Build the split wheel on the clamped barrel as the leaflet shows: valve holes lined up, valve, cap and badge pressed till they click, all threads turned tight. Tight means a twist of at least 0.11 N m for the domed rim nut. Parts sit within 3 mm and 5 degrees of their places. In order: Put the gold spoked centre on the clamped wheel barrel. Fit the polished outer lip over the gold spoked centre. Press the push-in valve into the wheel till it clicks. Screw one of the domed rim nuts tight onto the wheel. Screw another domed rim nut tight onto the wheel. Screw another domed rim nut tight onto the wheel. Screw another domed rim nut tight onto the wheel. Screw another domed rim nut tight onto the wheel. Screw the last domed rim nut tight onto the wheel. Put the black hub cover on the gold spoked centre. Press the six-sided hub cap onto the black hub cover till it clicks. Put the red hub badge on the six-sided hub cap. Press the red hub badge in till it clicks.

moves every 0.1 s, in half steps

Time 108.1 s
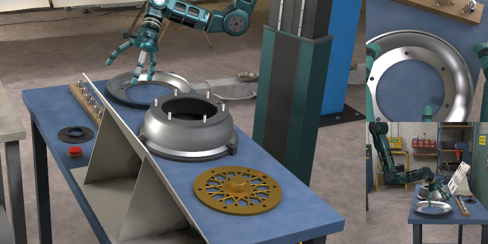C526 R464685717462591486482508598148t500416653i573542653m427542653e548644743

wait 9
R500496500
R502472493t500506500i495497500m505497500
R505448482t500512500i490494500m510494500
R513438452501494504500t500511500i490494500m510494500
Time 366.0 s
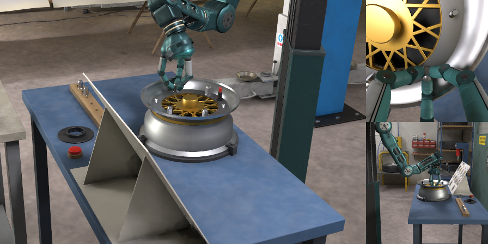C526 R500671664499600500427499569010t500487651i511506651m488507652e531635722

Rt500515491i481489487m521488486
Rt500515492
hold
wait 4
R498496501500544500500
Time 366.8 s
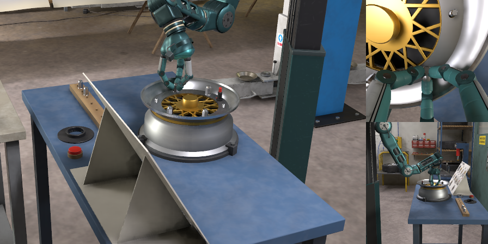C526 R500671664499600500428500569009t500487651i511506651m488507652e531635722

R499496502500588500500
R501496502498612501500t500516491i481489487m522487485
R501498502498612501500t500518489i478487484m524486482
R500498500498614501500t500520488i476486482m527484480
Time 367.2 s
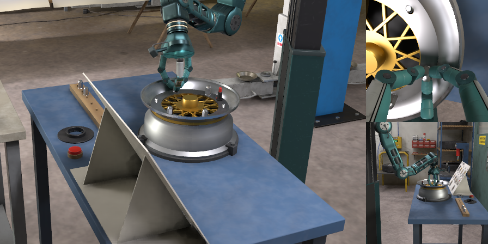C526 R500671665500600500490500599009t500487651i510506651m488507651e539639728

R500496500498606501500t500517491i480489486m522487485
R500488500499568502500t500506497i493496496m508495496
R500482500499518502500t500499500i501500500m499500500
R500482500500458500500t500499500i501501500
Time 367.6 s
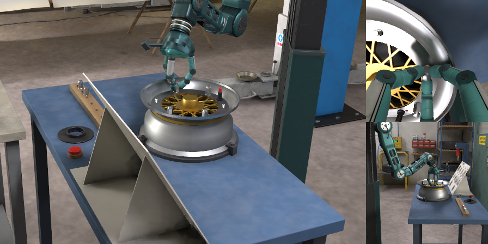C526 R500670665499600500538501593011t500486652i512507651m487507652e543641729

R500486500502414499500t500498500i501501499m499501499
R499496502502392499500t500497500i502501499m498501499
R498502501500386500500t500501501i500500502m501499501
R500512500499386498500t500503499i497498499m504498498
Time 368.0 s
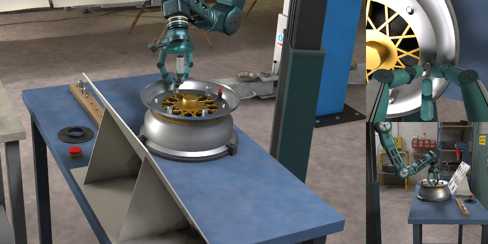C526 R500668665499600500470500595015t500484652i513507651m486508652e536638726

R499518498499392498500t500513494i484491491m517490490
R500514500499432498500t500499501i499499501m499501501
R501510502500482500500t500503499i497498499m505497498
R500510500502542499500
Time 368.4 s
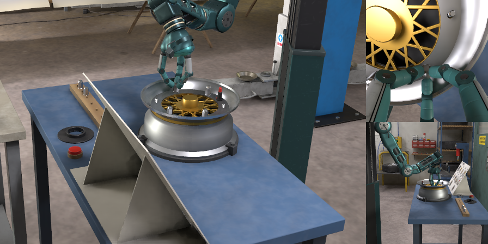C526 R500670665499600498428501570011t500486652i511506652m488507651e531635722

R500510500504586499500t500505498i495497497
R500510500501610498500t500506498m507496497
R501508502500616500500t500506497i494496497m508495496
R501508502500618500500t500507497i492496496m509494495
